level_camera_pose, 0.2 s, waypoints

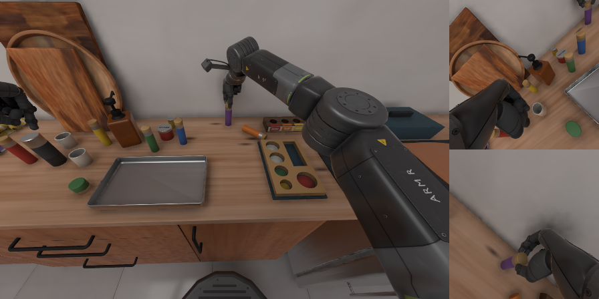R 18 303 582, 0 100 0, -18 0 98, 22, tips 15 27 124, 24 64 125, 7 64 125, -10 40 59, -21 40 54. L -476 219 303, 0 100 -1, -9 -1 -100, 0, tips 21 -44 80, 17 -48 125, 6 -44 75, -10 -40 66, -22 -39 60. Base. Head 0 37. Camera 412, 0 70 71, 100 0 0
R505576396500600500482500598022t500500500i500500500m500500500r500500500l500500500 L381555326500600499491499400000t500500500i500500500m500500500r500500500l500500500 B500500500 E500500

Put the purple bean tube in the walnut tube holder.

R505574395500600500482500598008t501513497i499493498m500494498r500501499l500500499 Ll500501500 E501500
